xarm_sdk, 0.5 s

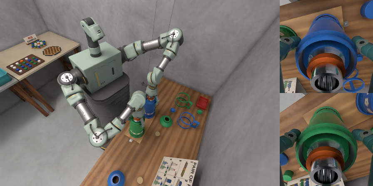R 403 0 218, 0 0 -100, 69 72 0, 102, tips 0 -59 147, 51 30 147, -51 29 147. L 353 195 218, 0 1 -100, -52 85 1, 102, tips 0 59 147, 51 -29 147, -51 -30 147. Base. Camera 683 -312 1025, -42 47 -78, 71 70 4
right.set_servo_cartesian([402.6, 0.5, 218.4, 179.9, 0.0, 136.2])
right.set_gripper_position(611)
right.move_thumb(0.0, -59.5, 147.0)
right.move_index(50.8, 29.5, 147.1)
right.move_middle(-51.1, 29.3, 147.0)
left.set_servo_cartesian([352.7, 194.6, 218.1, 179.3, 0.1, -148.6])
left.set_gripper_position(610)
left.move_thumb(0.0, 59.3, 146.7)
left.move_index(50.6, -29.4, 146.8)
left.move_middle(-50.8, -30.1, 146.8)
base.move(0.0, 0.0, 0.0)

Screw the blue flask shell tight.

right.set_servo_cartesian([402.3, 0.7, 218.6, 180.1, 0.0, 199.8])
right.set_gripper_position(720)
right.move_thumb(0.0, -68.2, 147.0)
right.move_index(58.9, 34.0, 147.1)
right.move_middle(-58.9, 33.8, 146.9)
left.set_servo_cartesian([351.8, 195.4, 218.9, 179.2, 0.1, -91.5])
left.set_gripper_position(717)
left.move_thumb(0.0, 68.4, 146.8)
left.move_index(58.1, -33.7, 146.8)
left.move_middle(-58.9, -34.2, 146.8)
